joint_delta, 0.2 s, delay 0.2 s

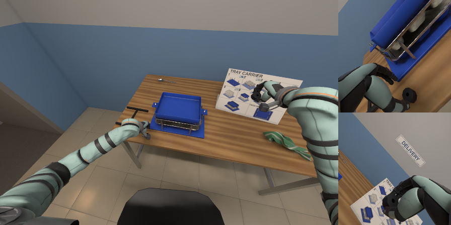R joints 24 49 5 129 58 -98 64, 499 -331 343, 46 -4 -89, 88 -8 46, 23, tips 12 22 104, 17 59 105, 4 57 105. L joints 27 39 -40 107 42 -82 69, 471 172 57, 0 0 -100, -99 13 0, 48, tips 13 -9 104, 17 -69 105, 3 -70 105. Torso joints 300. Base. Head 4 44. Camera 110 5 647, 67 5 -74, 7 -100 -1

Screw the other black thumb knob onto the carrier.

R500500500500500500500485t502519494i499487496m500494498 L484486485461449554488499t500500500i500500500m500500500 B500500500 E499500
